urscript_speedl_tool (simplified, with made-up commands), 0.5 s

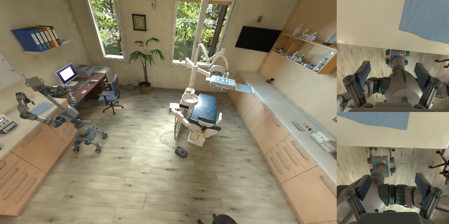R -1874 1347 1663, 0 100 0, -2 0 100, 96. L -1977 1290 1382, 0 100 0, -2 0 100, 96. Base. Camera 2419, 4 68 74, 100 -6 0

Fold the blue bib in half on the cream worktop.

right: speedl(in_tool([0.000, -0.015, -0.001, -0.01, 0.00, 0.00]), a=5)
right: rq_move(0)
left: speedl(in_tool([0.000, -0.015, 0.002, -0.01, 0.00, 0.00]), a=5)
left: rq_move(0)
set_base([0.016, -0.054, -0.040])
